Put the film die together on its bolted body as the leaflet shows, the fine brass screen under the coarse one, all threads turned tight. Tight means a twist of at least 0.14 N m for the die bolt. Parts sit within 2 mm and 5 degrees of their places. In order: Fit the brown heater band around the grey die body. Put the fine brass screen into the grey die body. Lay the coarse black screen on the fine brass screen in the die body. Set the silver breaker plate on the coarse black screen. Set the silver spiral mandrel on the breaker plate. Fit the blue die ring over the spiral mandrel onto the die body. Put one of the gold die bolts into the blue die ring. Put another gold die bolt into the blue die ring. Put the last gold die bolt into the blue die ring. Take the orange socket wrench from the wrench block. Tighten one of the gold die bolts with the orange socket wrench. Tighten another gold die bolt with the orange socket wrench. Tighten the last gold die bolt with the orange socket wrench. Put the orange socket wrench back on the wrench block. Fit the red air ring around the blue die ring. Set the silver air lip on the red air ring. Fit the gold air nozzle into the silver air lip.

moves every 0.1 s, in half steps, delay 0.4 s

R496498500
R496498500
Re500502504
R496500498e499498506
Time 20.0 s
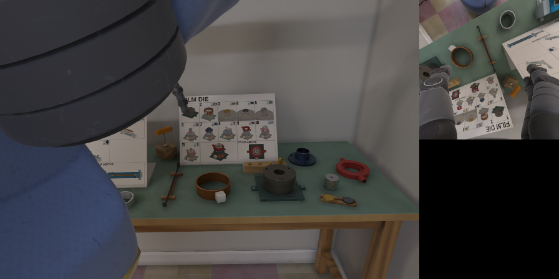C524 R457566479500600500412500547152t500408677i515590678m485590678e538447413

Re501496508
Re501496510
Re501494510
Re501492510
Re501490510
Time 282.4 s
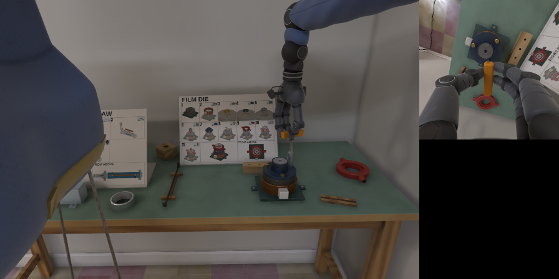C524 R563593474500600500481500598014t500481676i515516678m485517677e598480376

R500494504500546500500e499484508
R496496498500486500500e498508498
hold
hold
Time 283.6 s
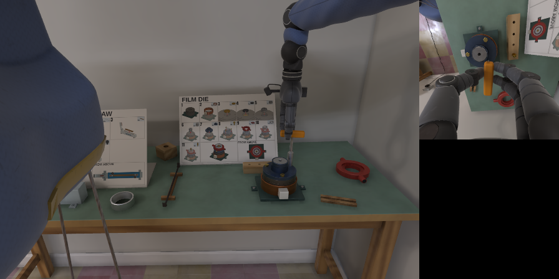C524 R563593476500600499519501598014t500481676i515516678m485517677e598481378

R496474498e502490496
R494458497e500478496
R482448502500496500500e499464508
R446458519502488500500
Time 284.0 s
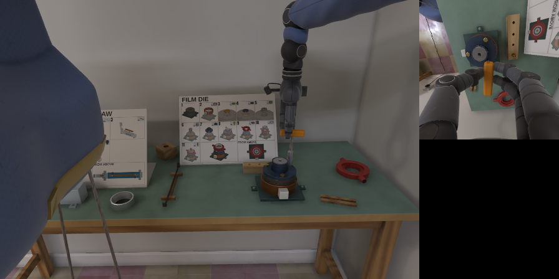C524 R563591476500600500519500598014t500481676i515516678m485517677e598478378

R411478528500484500500
R397486535498482500500e471438582
R395492535500480500500e462426591
R384486538500476500500e460434593
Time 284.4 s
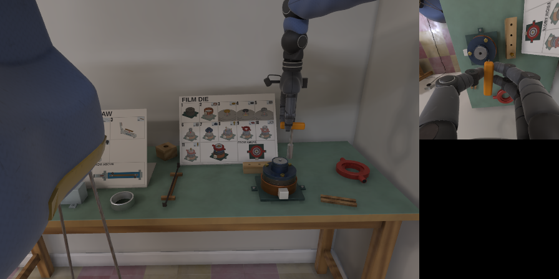C524 R560583477500600500517500599014t500481676i515516678m485517677e597472380

R384486538500478500500e460472587
R391498531500480500500e461500579
R395498533500480500500e457502581
R397496535500480500500e453496580
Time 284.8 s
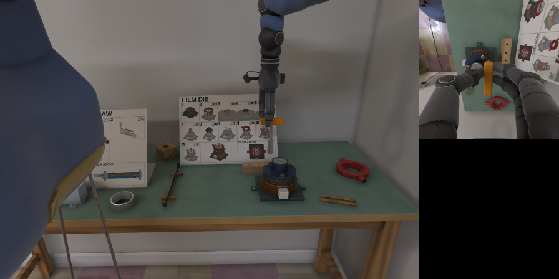C524 R543583483500600500505500600014t500481676i515516678m485517677e593465393

R395496535500480502500e451498576
R393496535500480502500e447500576
R395496535502482500500e443502575
R396496537502482500500e435502577
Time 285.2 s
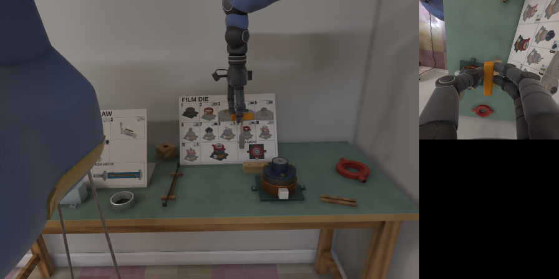C524 R516581491501600500487500599014t500481676i515516678m485517677e580460416

R396500539500480500500e433502574
R398502543500480500500e431508572
R401504548502480500500e430508568
R405508552502480500500e420508569
